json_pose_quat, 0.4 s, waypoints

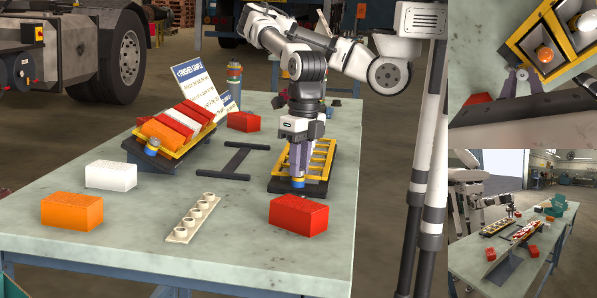R 427 297 57, 0 0 -100, -50 -87 0, 25. Base. Camera 338 1579 427, 19 -95 -25, -98 -21 4
{"arm": {"position": [0.427, 0.297, 0.057], "rotation": [0.001, 0.967, -0.256, 0.002], "gripper": 0.025}, "base": [0.000, 0.000, 0.000]}

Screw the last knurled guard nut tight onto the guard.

{"arm": {"position": [0.428, 0.297, 0.057], "rotation": [0.001, 0.939, -0.344, 0.002], "gripper": 0.040}}
